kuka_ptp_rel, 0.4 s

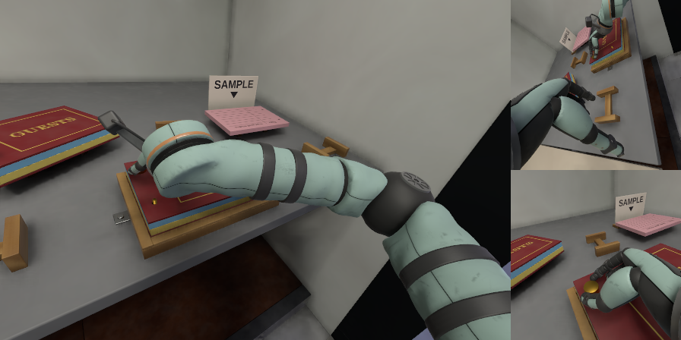R joints 107 47 -64 103 66 -90 161, 680 11 71, 42 64 -65, 83 -55 -1, 12, tips 12 23 104, 14 59 106, 6 37 53. L joints 124 111 -61 121 149 -92 35, 449 274 173, 0 0 -100, -77 64 0, 53, tips 13 6 105, 13 -85 105, 5 -36 63. Torso joints 70. Base. Head -22 12. Camera 293 -33 319, 75 -37 -55, -34 -93 15

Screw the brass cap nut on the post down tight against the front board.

R: PTP_REL {A1 -5.68, A2 4.67, A3 5.79, A4 -13.54, A5 26.57, A6 35.68, A7 -69.21}
R: GRIP(18.3)
R: SET_thumb({thumb_x 0.7, thumb_y -1.7, thumb_z 1.8})
R: SET_index({index_x -1.2, index_y -1.0, index_z 0.2})
R: SET_middle({middle_x 0.0, middle_y -0.3, middle_z 8.2})
L: PTP_REL {A1 -0.13, A2 0.17, A3 -0.13, A4 -0.07, A5 0.00, A6 0.18, A7 -0.38}
L: GRIP(53.6)
